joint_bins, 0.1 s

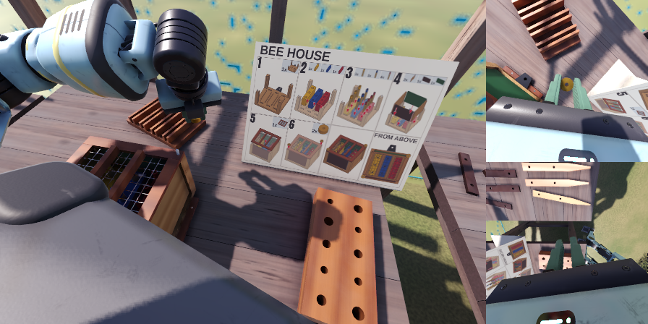R joints 160 64 -108 105 -67 105 101, 440 -366 301, 0 0 -100, -86 -51 0, 14. L joints 117 60 -83 124 68 -104 -74, 483 324 156, 31 31 -90, 71 -70 0, 23. Torso joints 383. Base. Head 29 52. Camera 189 36 479, 55 30 -78, 48 -88 0

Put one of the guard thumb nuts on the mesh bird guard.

128 128 128 128 128 128 128 33 142 126 119 138 141 122 152 44 128 128 128 128 128 128
